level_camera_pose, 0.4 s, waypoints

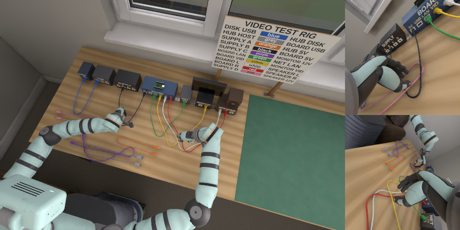R 54 928 247, 2 100 6, -97 0 25, 20, tips 13 23 104, 20 56 105, 6 56 106. L -280 1001 396, 0 100 0, 12 0 -99, 16, tips 12 -25 103, 22 -54 107, 4 -54 106. Base. Camera 1792, -1 93 38, 100 1 0
R514732312502600506403500525020t500500500i500500500m500500500 L430750349500600500512500401016t500500500i500500500m500500500 B500500500

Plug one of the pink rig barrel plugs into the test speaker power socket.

Rt500499500m500501500 L431754346500600500516500401018t500501501i499499499m500499500
